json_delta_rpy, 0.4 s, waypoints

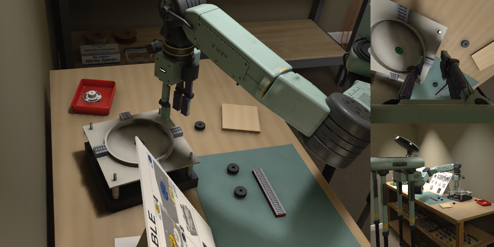R 675 -59 135, 1 0 -100, -84 -54 0, 38. Base. Camera 880 662 703, -24 -74 -63, -96 25 7

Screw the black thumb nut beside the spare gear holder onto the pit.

{"arm": {"position": {"x": -78.3, "y": -62.2, "z": -40.0}, "rotation": {"roll": 0.2, "pitch": 0.1, "yaw": -17.0}}, "base": {"forward": 0.0, "left": -0.5, "turn_left": 0.0}}
